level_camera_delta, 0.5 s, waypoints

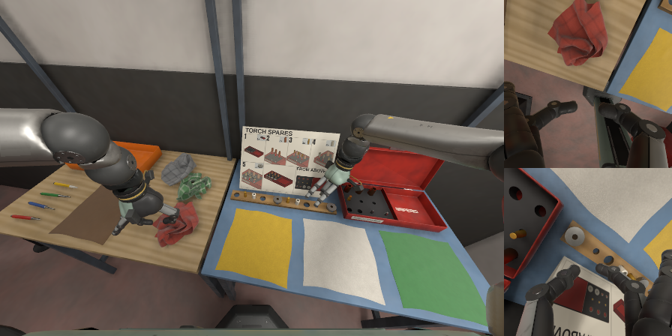R 316 574 425, -10 99 -6, -84 -12 -54, 23, tips 0 -21 145, 23 102 129, 0 19 146, -23 102 129. L -269 456 229, -1 100 0, 100 1 10, 28, tips 0 24 129, 23 -102 129, 0 -22 130, -23 -103 129. Base. Head 0 45. Camera 669, 0 71 70, 100 0 0

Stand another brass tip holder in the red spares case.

R348513506499480500501t500500500i500500501m500500500r500500500 L499500500t500500500i500500500m500500500r500500500 B500500500
